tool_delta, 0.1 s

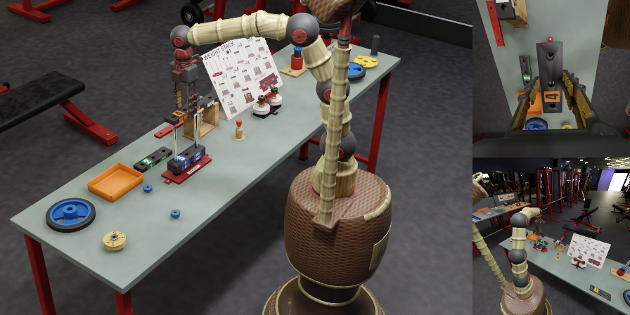R -175 1193 2043, 0 100 0, 80 0 -60, 49. Base. Camera 1463, 1 57 82, 100 -1 0

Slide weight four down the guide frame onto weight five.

R499501511500500500490
